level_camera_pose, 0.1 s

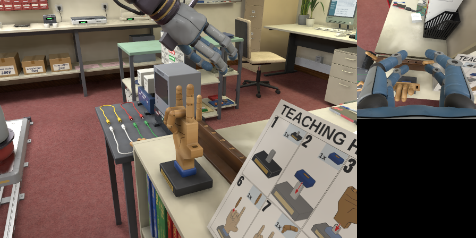R 84 143 628, 68 67 30, 47 -8 -88, 35, tips 18 -26 147, 18 26 147, -18 26 146, -18 -26 147. Camera 460, -1 41 91, 100 1 0
R521536407568567530547492412035t500500500i500500500m500500500r500500500

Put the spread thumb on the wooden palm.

R526537404555573541568489428035
